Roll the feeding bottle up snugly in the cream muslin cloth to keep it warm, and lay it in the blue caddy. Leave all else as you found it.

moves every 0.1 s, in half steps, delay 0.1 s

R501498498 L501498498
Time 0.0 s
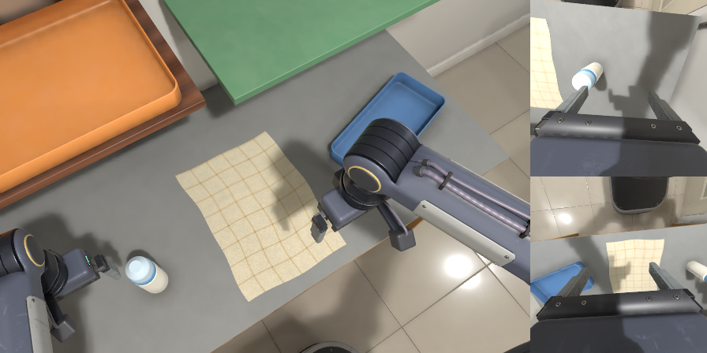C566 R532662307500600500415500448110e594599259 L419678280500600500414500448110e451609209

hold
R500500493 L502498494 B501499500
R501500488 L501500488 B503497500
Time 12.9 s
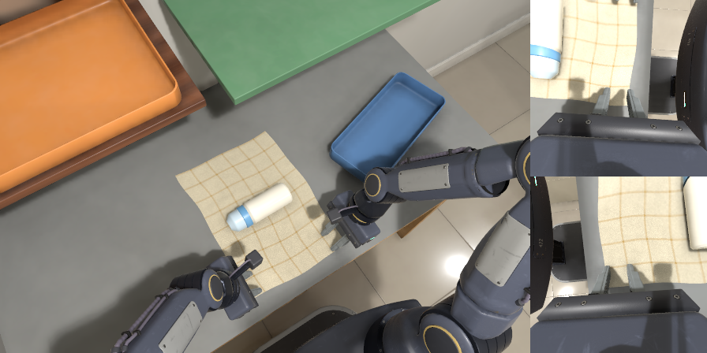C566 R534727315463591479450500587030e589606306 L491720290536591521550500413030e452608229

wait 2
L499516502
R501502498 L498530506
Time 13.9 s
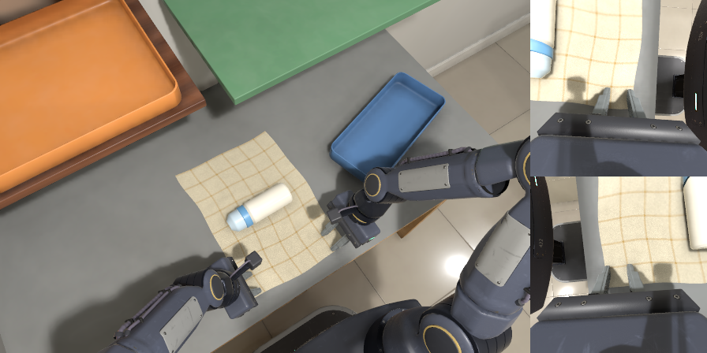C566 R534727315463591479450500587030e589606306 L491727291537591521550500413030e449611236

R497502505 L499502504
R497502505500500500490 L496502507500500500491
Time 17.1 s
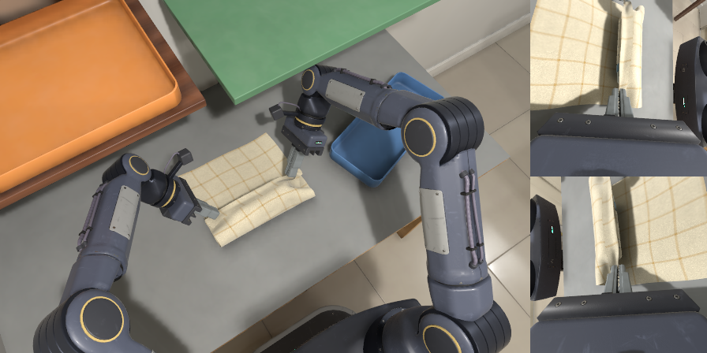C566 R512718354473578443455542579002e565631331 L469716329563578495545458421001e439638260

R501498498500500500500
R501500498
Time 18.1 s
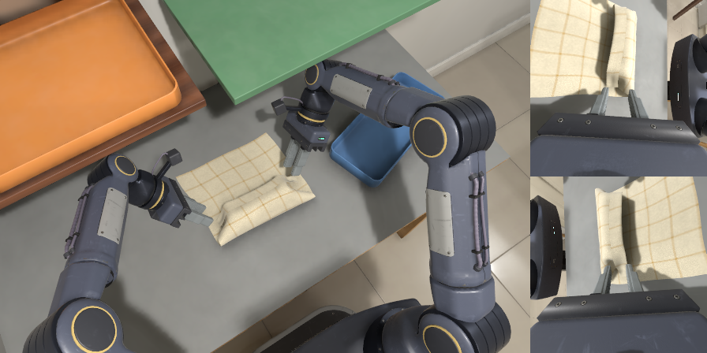C566 R512712353470579447453537580026e568625328 L464710324563578494545458421035e438634255

R472484412526502519505 L485482392500500500512
R472490415524502521500 L484484394e496458416
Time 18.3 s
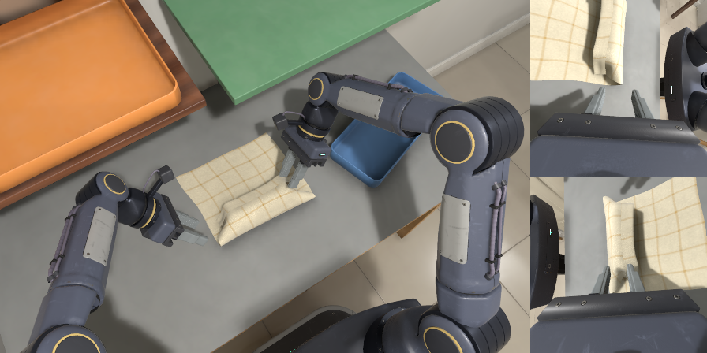C566 R509710344465581454451526583030e572618321 L462708312563578494545458421047e437628246

R475500421524500521504 L485484396
R476508424524500521500 L490488428
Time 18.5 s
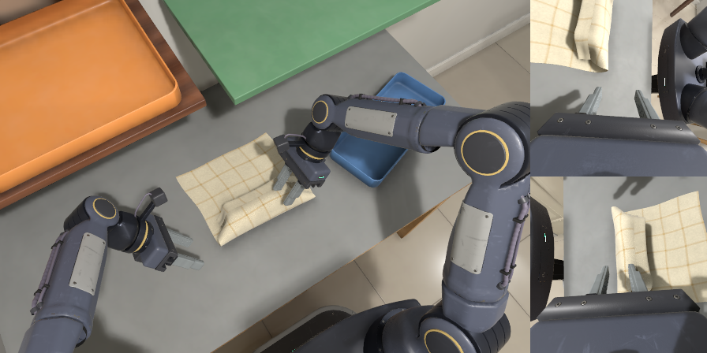C566 R506709334458582462450514586035e576612315 L460706300563578495545458421059e436623236

R477514425524502521500 L498494470
R487510451517502514500
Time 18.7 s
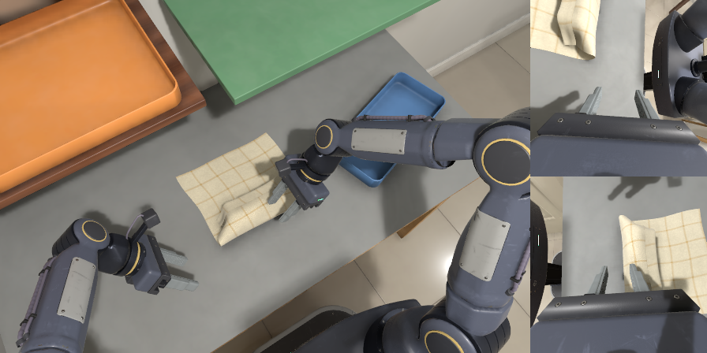C566 R503710326451582470450501586039e580609311 L459705292563578495545458421059e437619229

R497504479508500506500
hold
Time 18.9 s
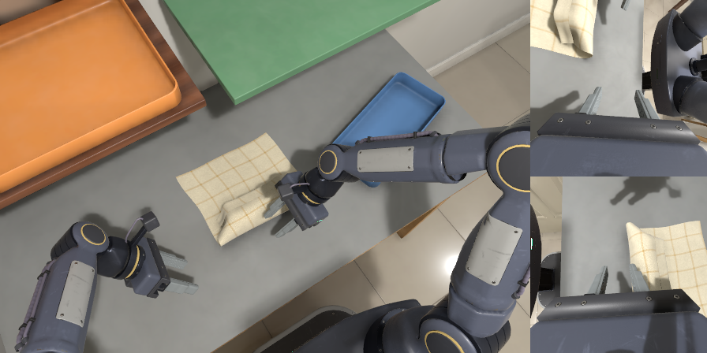C566 R501712319446581476450492587039e582607309 L459705291563578494545458421059e437619229

hold
hold
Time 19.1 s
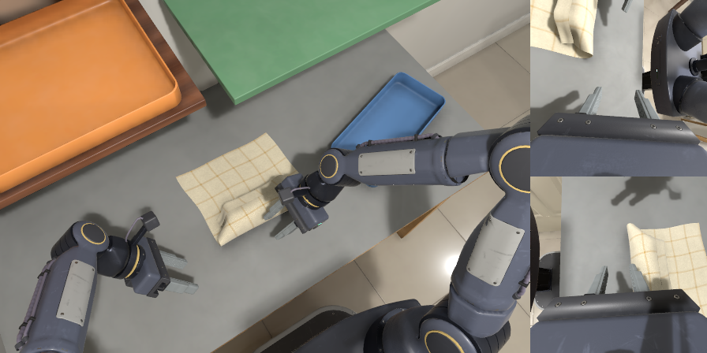C566 R501712319446581477450491586039e582607309 L459705291563578494545458421059e437619229

hold
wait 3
R503534499
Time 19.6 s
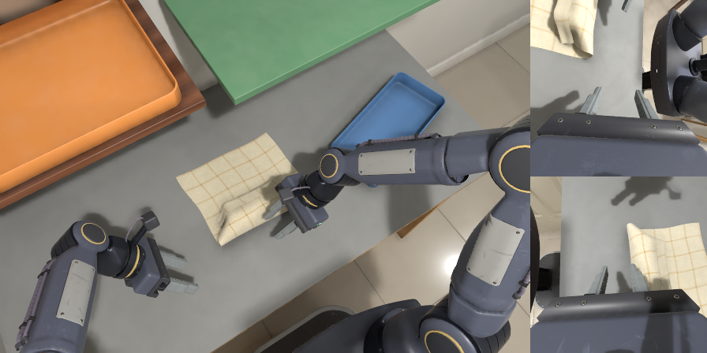C566 R501712319446581477450491586039e582607309 L459705291563578494545458421059e437619229

R502562501
R493538514
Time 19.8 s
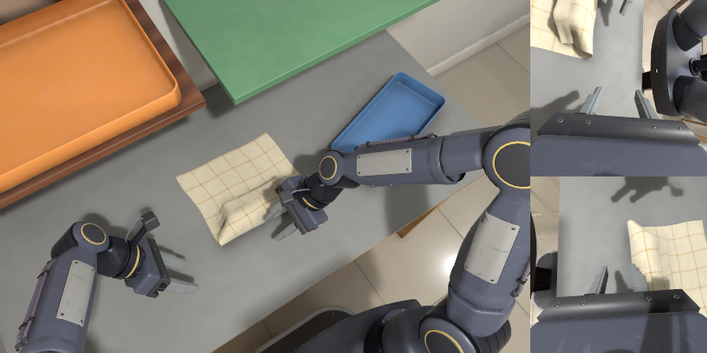C566 R502717319446581477450492586039e581609311 L459705291563578494545458421059e437619229

R482490531
R478472541
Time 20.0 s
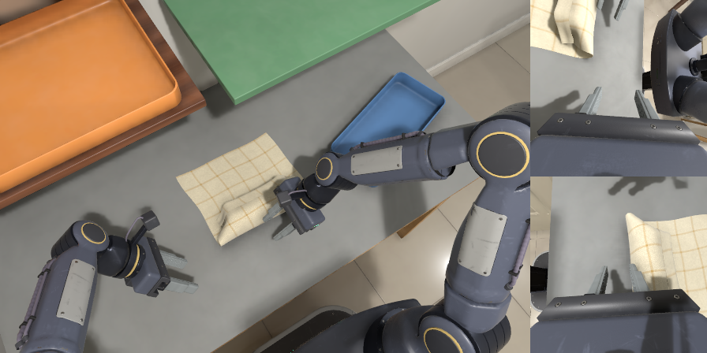C566 R500719322446581477450492586039e579612315 L459705292563578494545458421059e437619229

R477476542
R475482546
